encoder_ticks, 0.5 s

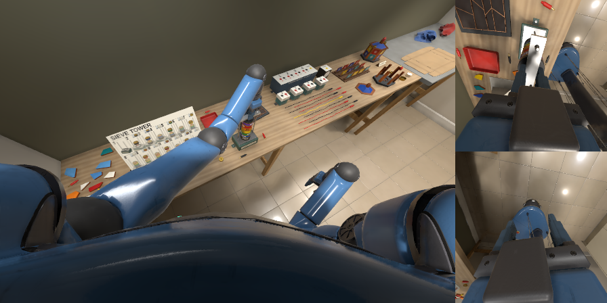R joints 40 -5 119 0 -113 0, 316 -416 99, 0 0 -100, -65 -76 0, 69. L joints -28 55 51 0 -106 -32, 642 -79 247, 0 0 -100, -86 -51 0, 23. Torso joints 772. Base. Camera 96 3 840, 48 2 -87, 5 -100 0
2505,1987,3397,2047,759,2047,69,1732,2675,2628,2045,843,1687,23,772,0,0,2048

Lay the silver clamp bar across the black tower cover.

2505,1988,3396,2047,759,2047,69,1732,2674,2615,2045,857,1687,33,772,0,0,2048
